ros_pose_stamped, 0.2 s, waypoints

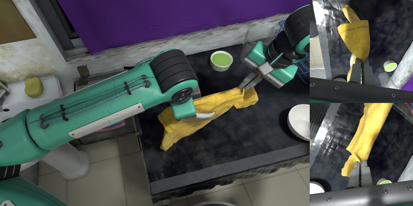R 487 -102 1050, 14 25 -96, 77 58 26, 2. L 475 85 1050, 22 -24 -95, 97 -5 24, 3. Base. Camera 205 209 1536, 52 -9 -85, -25 -97 -6
right_pose: {position: {x: 0.4873, y: -0.1022, z: 1.0503}, orientation: {x: 0.433, y: 0.890, z: 0.144, w: 0.008}}
right_gripper: {position: 0.0023}
left_pose: {position: {x: 0.4748, y: 0.0850, z: 1.0504}, orientation: {x: 0.725, y: 0.669, z: 0.000, w: 0.163}}
left_gripper: {position: 0.0035}
base: {forward: 0.0000, left: 0.0000, turn_left: 0.000}

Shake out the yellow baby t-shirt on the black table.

right_pose: {position: {x: 0.4961, y: -0.1039, z: 1.0755}, orientation: {x: 0.491, y: 0.858, z: 0.147, w: 0.011}}
right_gripper: {position: 0.0011}
left_pose: {position: {x: 0.4875, y: 0.0865, z: 1.0757}, orientation: {x: 0.720, y: 0.675, z: 0.005, w: 0.160}}
left_gripper: {position: 0.0034}
base: {forward: -0.0001, left: 0.0001, turn_left: 0.000}
